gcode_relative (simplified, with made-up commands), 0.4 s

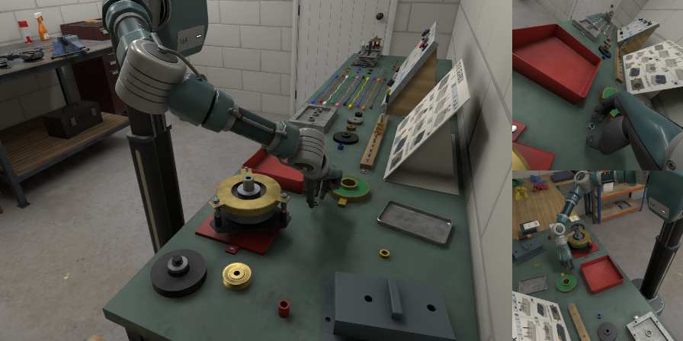R 542 -135 27, 0 5 -100, 13 99 5, 29, tips 15 22 125, 24 66 125, 7 66 125, -10 40 66, -21 39 59. Base. Camera 713 -848 534, -37 78 -51, 91 42 -2

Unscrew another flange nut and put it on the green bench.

G91 G1 X-1.7 Y-3.7 Z38.2 A-0.5 B0.0 C-18.5 S20.5
M100 (thumb) 0.0 4.1 -0.1
M100 (index) 0.0 -0.2 0.0
M100 (middle) 0.0 -1.1 -0.2
M100 (ring) -1.0 -0.1 0.0
M100 (little) -0.3 0.3 0.9
